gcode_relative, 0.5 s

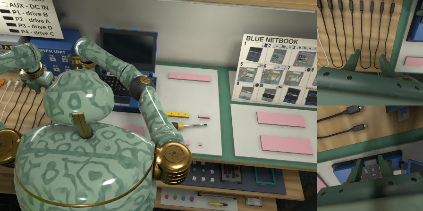R 558 121 888, 0 -1 -100, 100 0 0, 41. L 417 272 971, 6 0 -100, -18 -98 -1, 52. Base. Camera -251 -205 1842, 60 2 -80, 8 -100 3

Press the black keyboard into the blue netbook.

T1 G91 G1 X-0.3 Y-0.5 Z7.0 A0.0 B0.0 C0.0 S38.1
